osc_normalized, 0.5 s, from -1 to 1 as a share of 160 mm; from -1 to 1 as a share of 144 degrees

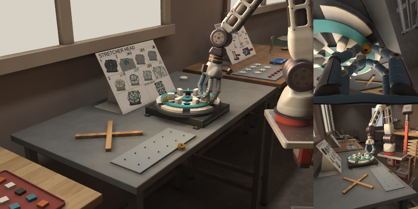R 668 -18 98, 22 10 -97, -41 91 0, 21, tips 18 -17 146, 18 19 146, -18 5 141, -18 -5 141. Base. Camera 771 1427 584, 7 -94 -34, -100 -7 -2

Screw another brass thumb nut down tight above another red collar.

[0.005, -0.056, -0.002, 0.001, 0.001, -0.239, 0.91, 0.001, -0.002, 0.002, 0.000, 0.004, 0.006, 0.000, 0.009, 0.004, 0.000, -0.005, 0.004, 0.000, 0.000, 0.000]
